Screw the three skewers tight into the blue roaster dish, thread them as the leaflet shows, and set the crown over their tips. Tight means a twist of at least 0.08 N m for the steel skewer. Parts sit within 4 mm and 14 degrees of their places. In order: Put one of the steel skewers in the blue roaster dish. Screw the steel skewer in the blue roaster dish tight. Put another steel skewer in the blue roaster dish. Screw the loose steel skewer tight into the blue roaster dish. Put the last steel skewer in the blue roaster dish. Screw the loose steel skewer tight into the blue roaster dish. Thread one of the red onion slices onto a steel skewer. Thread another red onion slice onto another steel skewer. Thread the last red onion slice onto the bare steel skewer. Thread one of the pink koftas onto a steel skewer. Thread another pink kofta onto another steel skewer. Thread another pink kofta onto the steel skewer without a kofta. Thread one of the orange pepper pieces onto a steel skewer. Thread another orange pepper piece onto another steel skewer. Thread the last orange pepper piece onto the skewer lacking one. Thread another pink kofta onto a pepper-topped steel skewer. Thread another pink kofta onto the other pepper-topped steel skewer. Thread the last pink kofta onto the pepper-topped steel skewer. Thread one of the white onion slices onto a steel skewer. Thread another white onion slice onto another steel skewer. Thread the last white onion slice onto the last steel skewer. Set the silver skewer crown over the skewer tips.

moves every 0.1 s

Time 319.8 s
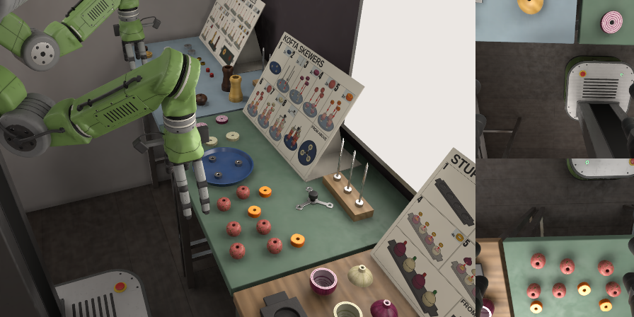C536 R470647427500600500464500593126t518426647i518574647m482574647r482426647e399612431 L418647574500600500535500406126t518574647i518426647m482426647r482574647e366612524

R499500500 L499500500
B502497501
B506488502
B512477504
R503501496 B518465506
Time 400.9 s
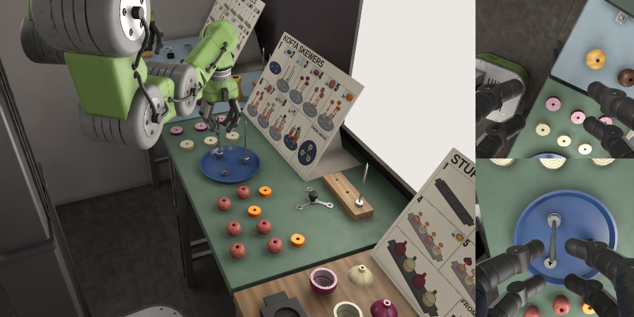C536 R485665513499600500594501533017t518484646i518517647m482516646r482483646e464597439 L424638578500600500569500572056t518536646i518464646m482465646r482536646e413597504

Rt500503500i500496499m500497500r500503500
R499498498500500499500t500504500i500494499m500496500r500505500
R498497498t500504500m500496500
R498498498500500499500t500504500i500495500m500496500r500505500
Rt500504500i500496500m500496500r500505500
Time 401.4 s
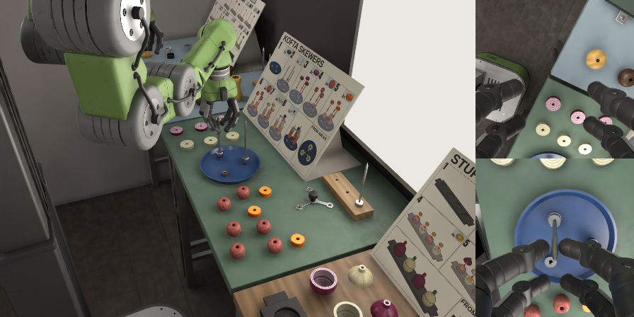C536 R484664513500600500594500533007t518488646i518511646m482512646r482488646e464597438 L424638577500600500569500572056t518536646i518464646m482465646r482536646e413597504

Rt500504500i500496500m500496500r500505500
Rt500504500i500501500m500496500r500505500
Rt500499500i500501500m500496500r500505500
Rt500499500m500496500
R500499499t500504498i500494498m500496498r500504498
Rt500510496i500486494m500489494r500511494
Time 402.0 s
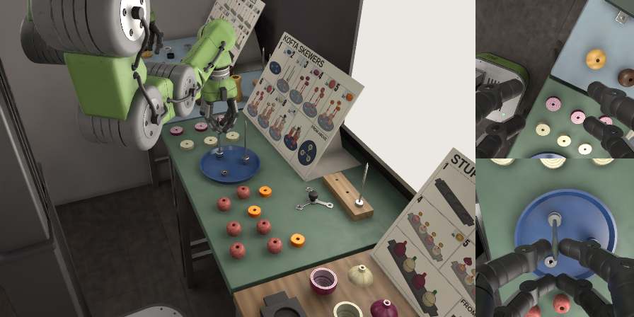C536 R484664513500600500594500533004t518490647i518511647m482507647r482494647e464597439 L424638577500600500569500572056t518536646i518464646m482465646r482536646e413597504

Rt500514494i500480491m500482491r500518490
Rt500514493i500480490m500482490r500518489
Rt500514493r500518490
Rm500482490r500519490
R499499499500503500500t500514493
R497499499500515500500
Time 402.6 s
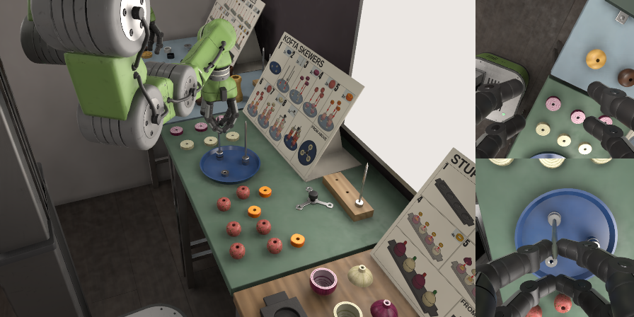C536 R484664513500600500595500532000t518492646i518508646m482506645r482495646e464597439 L424638577500600500569500572056t518536646i518464646m482465646r482536646e413597504

R495499498501529500500
R493499498501543500500
R492499500500552500500t501515492i500479489m500481489r500520489
R491499502500556500500m500480489
R492499504500557500500
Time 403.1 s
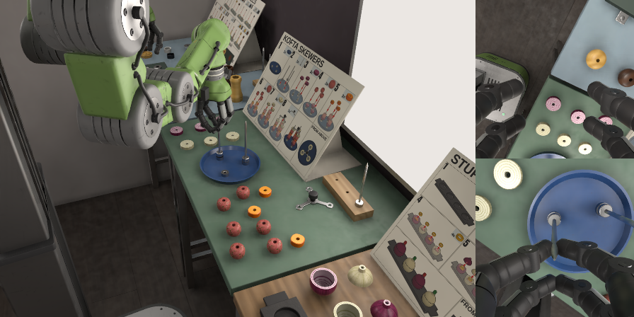C536 R480664514500600500585500447000t518493646i518508646m482506645r482495646e463601438 L424638577500600500569500572056t518536646i518464646m482465646r482536646e413597504

R494499505500557500500
R495499506500557500500
R497499506501557500500
R499499507501557500500
R501499507500557500500
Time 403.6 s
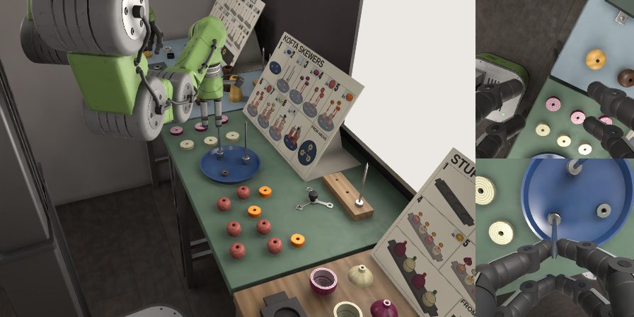C536 R478665518500600500498500400000t518492646i518508646m482506645r482495646e462603442 L424638578500600500569500572056t518536646i518464646m482465646r482536646e413597504

R502499506500557500500
R504499506500557500500
R505499505500557500500
R506499503500557500500
R507499502501557500500
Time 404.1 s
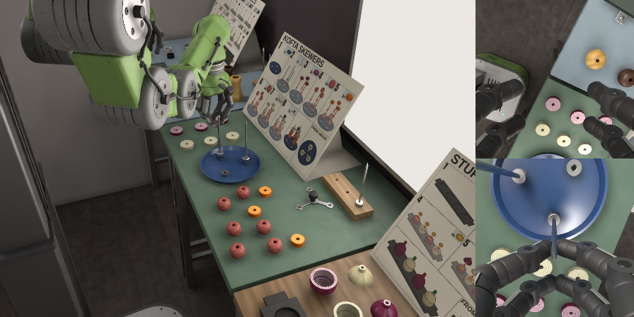C536 R480664522499600500419500442000t518492646i518508646m482506645r482495646e464603446 L424638578500600500569500572056t518536646i518464646m482465646r482536646e413597504

R508499500501557500500
R508499498500557500500
R508499497500557501500
R508499496500557501500
R507499494500557500500
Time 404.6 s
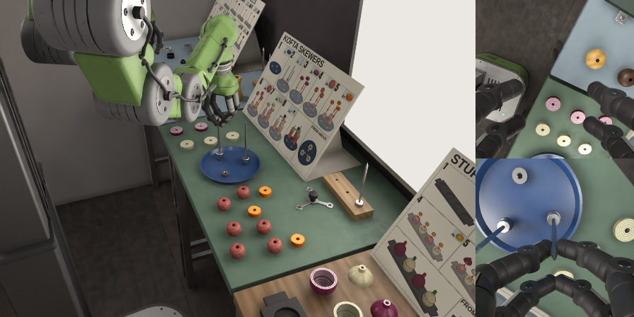C536 R485665522500600501413499549000t518492646i518508646m482506645r482495646e466605446 L424638578500600500569500572056t518536646i518464646m482465646r482536646e413597504

R506499492500557500500
R504499491500557500500
R502499491500557501500
R500499490500556501500
R499499490500557500500
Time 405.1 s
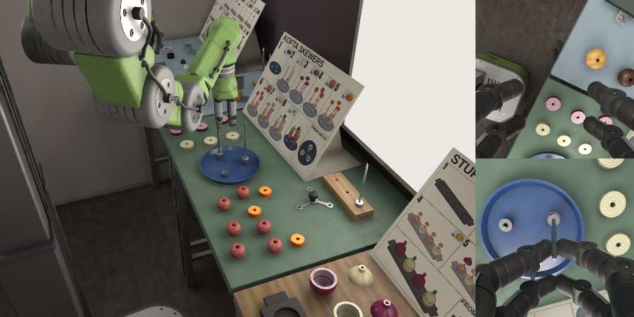C536 R488665517500600501498499600000t518493646i518508646m482506645r482495646e466609443 L424638577500600500569500572056t518536646i518464646m482465646r482536646e413597504

R497499490500557500500
R496498491500555501500
R495498493500547501500
R496499496500536500500
R497498498500519500500
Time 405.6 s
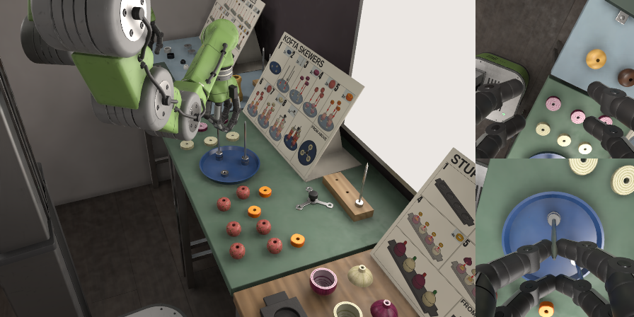C536 R486665514501600500572499570000t518492646i518508646m482506645r482495646e465612440 L424638577500600500569500572056t518536646i518464646m482465646r482536646e413597504

R499498499500507500500
hold
hold
R500498500501497500500t500511495i499486493m500486493r500515492
R500498500501493500500t500503498i500496498m500496498r500504498
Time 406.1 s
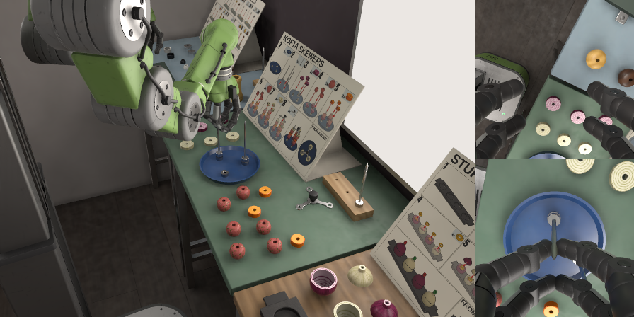C536 R486665514500600500572499570000t518492646i518508646m482506645r482495646e465612440 L424638577500600500569500572056t518536646i518464646m482465646r482536646e413597504

R501498501500485500500t500499500i500501500m500501500r500499500
R502499503500475500500t500499500i500501500m500501500r500499500
R503499505500461500500t500498500i500501500m500502500r500498500
R503499507500449500500t500498500i500502500m500502500r500498500
R502499508500444500500t500494500i500506500m500506500r500492500
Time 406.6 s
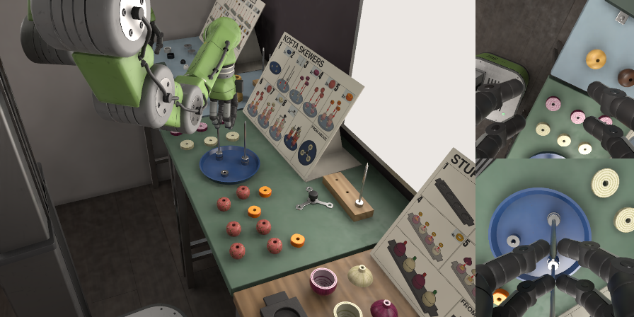C536 R487664517500600500515500599006t518488646i518511646m482509646r482492646e466609443 L424638577500600500569500572056t518536646i518464646m482465646r482536646e413597504

R500499508501443500500t501494500m500507500r500492500
R498499507501443500500t501496500m500506501
R496499507501443499500m500504501r500496501
R494499507500443499500
R492499506500444500500i500501500
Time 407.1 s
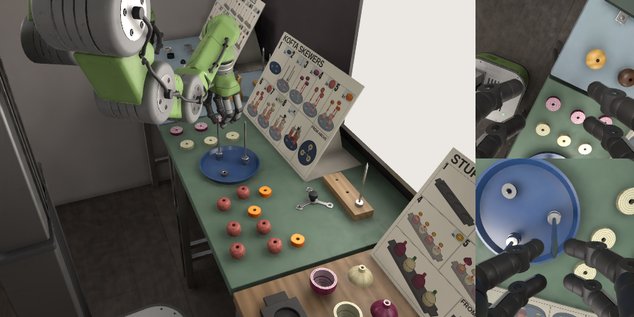C536 R486664521500600501429500571016t519483647i518516646m482515646r482484647e466606446 L424638577500600500569500572056t518536646i518464646m482465646r482536646e413597504

R491499503500443500500m500501500
R490499501500443500500
R490499500500443500500
R490499498500443500500
R490499496501444500500
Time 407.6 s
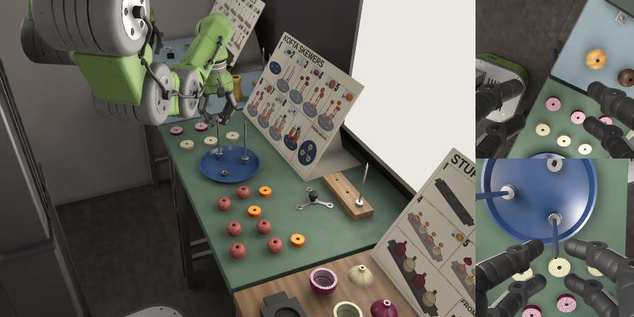C536 R481664523499600500406499465017t519483647i518516646m482516647r482484647e464604447 L424638578500600500569500572056t518536646i518464646m482465646r482536646e413597504

R491499494501443500500
R492500492500443500500
R493500491500444499500
R495499490500443499500
R497499489500443500500
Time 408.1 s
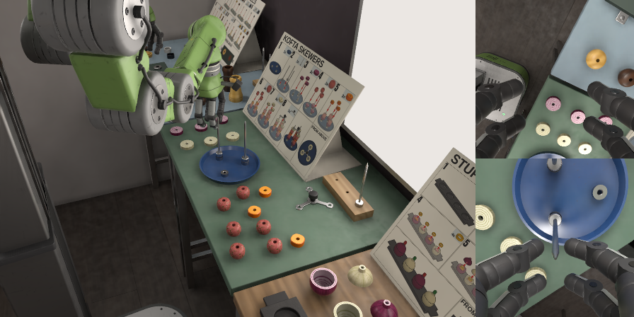C536 R478664519500600500482500402017t519483647i518516646m482516647r482484647e462604443 L424638577500600500569500572056t518536646i518464646m482465646r482536646e413597504

R499499489500443500500
R501500489500443500500
R504500489500443500500
R505499490500443500500
R507499492500443499500
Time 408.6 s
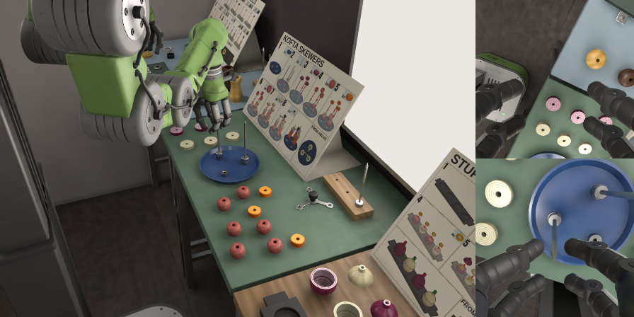C536 R479664514500600500576500434017t519483647i518516646m482516647r482484647e462603439 L424638577500600500569500572056t518536646i518464646m482465646r482536646e413597504

R508499494500443499500
R508500495500443500500
R508499497500445500500
R508499499500452500500
R506499500500463500500
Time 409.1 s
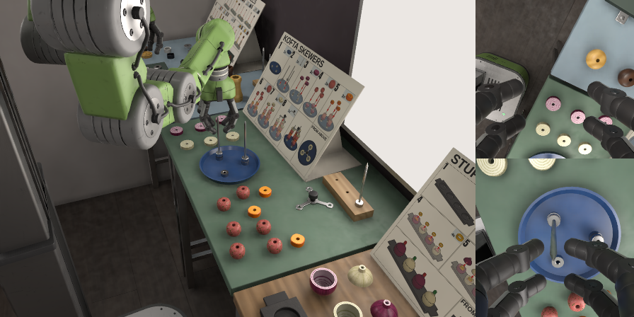C536 R483664513500600500599500516017t519483647i518516646m482516647r482484647e463601438 L424638577500600500569500572056t518536646i518464646m482465646r482536646e413597504

R503499499500479500500
hold
R499500499500499499500
R499500499
R499499499500500500500t500503500i500498500m500497500r500503500
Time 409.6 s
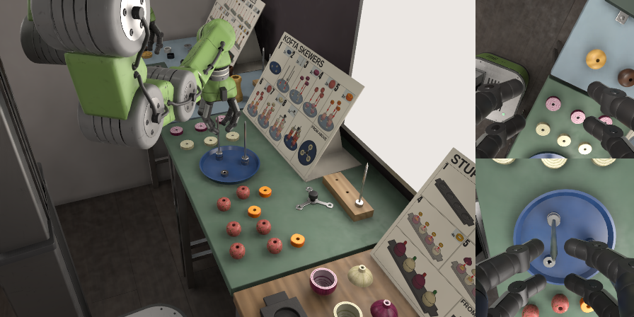C536 R484664513501600500594499535017t519484647i518516646m482516647r482484647e464600438 L424638577500600500569500572056t518536646i518464646m482465646r482536646e413597504

R499499499t500505500i500496500m500495500r500506500
hold
R499500499t500505500i500496500m500495500r500506500
Rt500505500i500496500m500495500r500506499
Rt500505500i500496500m500495500r500506500
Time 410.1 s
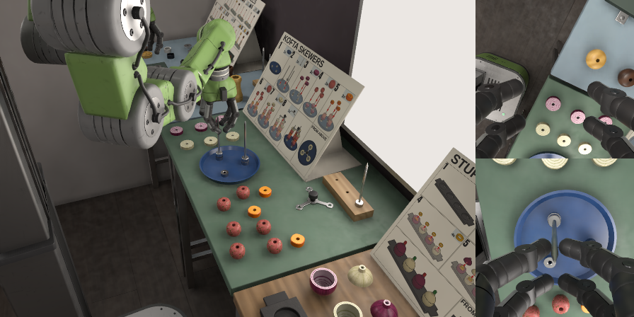C536 R484665513500600500594500535004t519491647i518511646m482510647r482492647e464600439 L424638577500600500569500572056t518536646i518464646m482465646r482536646e413597504

Rt500501500i500496500m500495500r500505500
R500499499t500501500i500499500m500497500r500501500
Rt500507497i500491496m500492496r500508496
Rt500513494i500484492m500484491r500516491
Rt500517491i500478488m500478487r500522487
Ri500479489
Rt500516492i500479489
Rt500514494i500482492m500483491r500518491
Rt500509496i500489495m500489495r500511495
R500499499500502500500t500507497i500491496m500491496r500509496
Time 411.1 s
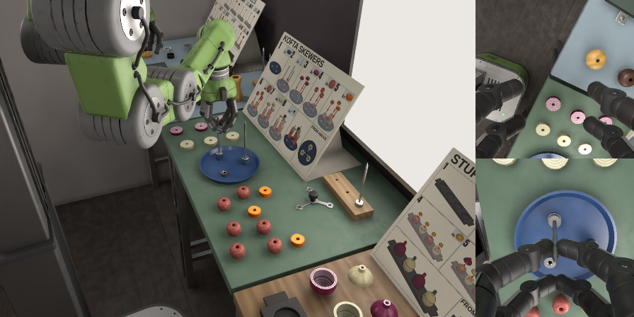C536 R484665513500600500594500535000t519492647i518509646m482506646r482495646e464600439 L424638578500600500569500572056t518536646i518464646m482465646r482536646e413597504

R498499498500514500500i500491496
R495499498500528500500
R493499498501542500500
R492499499501552500500t500509496i500490496m500490495r500511495
R492499501500556500500t500511495i500487495m500487494r500513494
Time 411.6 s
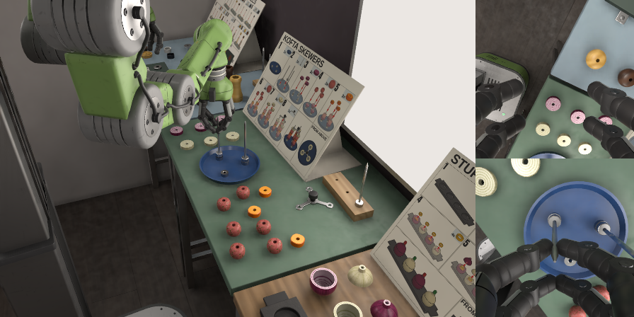C536 R481665513500600500598500479001t518492647i518509646m482506646r482495646e463602438 L424638577500600500569500572056t518536646i518464646m482465646r482536646e413597504

R492499503500557500500t500512494i500485493m500485492r500515492
R493499504500557500500t500514493i500483492m500483491r500517491
R494499505500557500500t500515492i500481490m500481490r500519489
R496499506500558500500t500516492i500479489m500479489r500521488
R497499507500557500500
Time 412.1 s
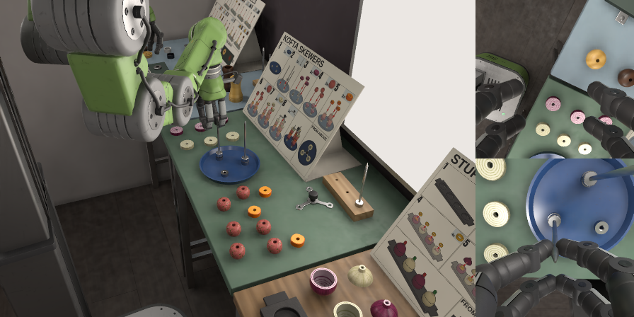C536 R478665516500600499531499405000t518493646i518509646m482506646r482495646e462604441 L424638578500600500569500572056t518536646i518464646m482465646r482536646e413597504

R499499507501557500500
R501499507501557500500t501516492
R502498506500558500500
R504499506500557500500
R506499505500557500500
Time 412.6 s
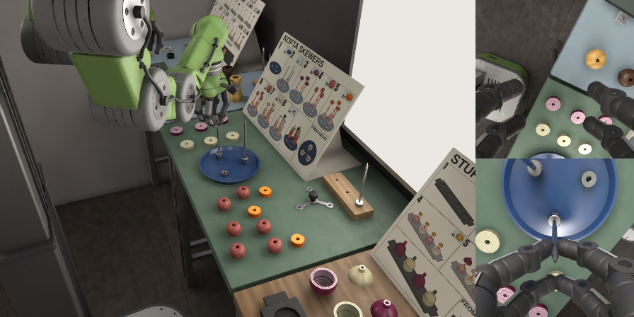C536 R479665521499600500434499425000t518493646i518509646m482506646r482495646e463605445 L424638578500600500569500572056t518536646i518464646m482465646r482536646e413597504

R507498503500557500500
R507499501500558500500
R508499500501558500500
R508498498500557500500
R508499496500557500500
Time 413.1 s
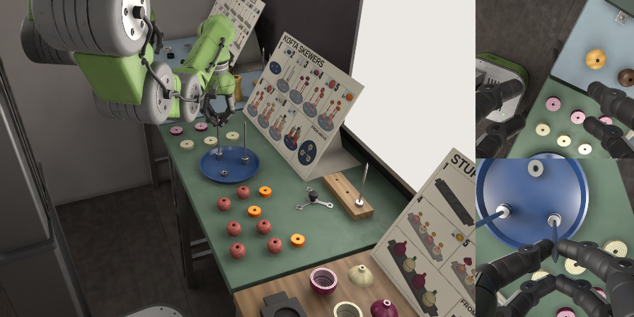C536 R484665522499600500402499519000t518493646i518509646m482506646r482495646e465605447 L424638577500600500569500572056t518536646i518464646m482465646r482536646e413597504

R507499495500557500500
R506498494500558500500
R505499492500557500500
R503499491500557500500
R502499491500557500500
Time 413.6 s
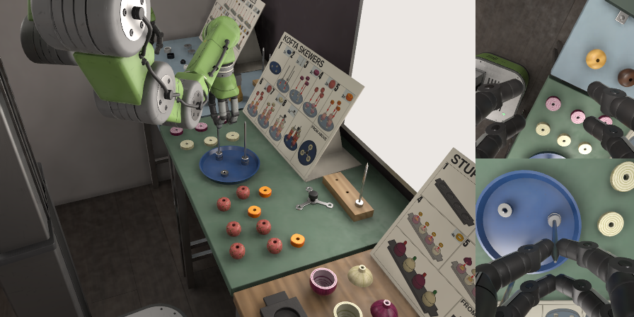C536 R487665519500600501467499594000t518493646i518509646m482506646r482495646e466608444 L424638577500600500569500572056t518536646i518464646m482465646r482536646e413597504

R500499490500557500500
R498498490500557500500
R497499491500556500500
R496499493500548500500
R496498495500537500500
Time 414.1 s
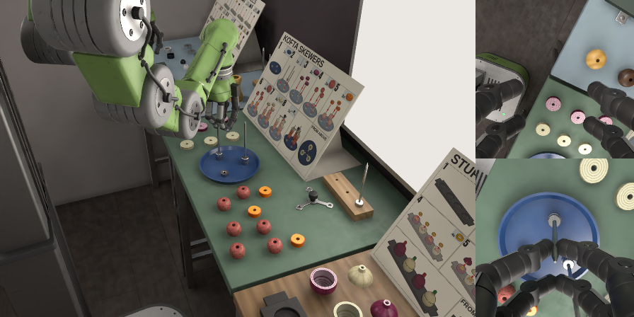C536 R486665515501600500554500584000t518493646i518509646m482506646r482495646e465612441 L424638578500600500569500572056t518536646i518464646m482465646r482536646e413597504

R498498497500521500500
R499499498501508500500
Ri499479489
hold
Rt500512494i499484492m500484492r500516492
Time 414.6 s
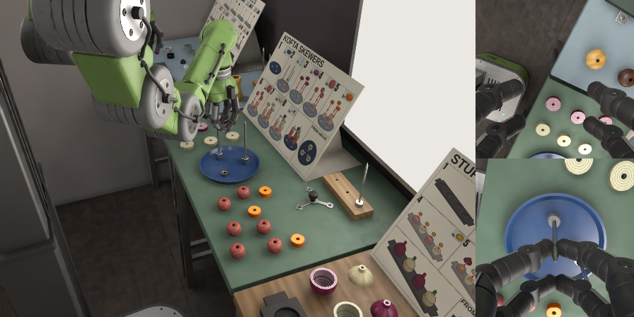C536 R485665514501600500574499567000t518493646i518509646m482506646r482495646e465613440 L424638578500600500569500572056t518536646i518464646m482465646r482536646e413597504

R500498499500498500500t500504498i500494498m500494498r500506498
R501498500500494500500t500499500i500501500m500501500r500499500
R502499501500485500500t500499500i500501500m500501500r500499500
R502499501500475500500t500499500i500502500m500502500r500498500
R503499503500462500500t500499499i500503499m500502499r500498499
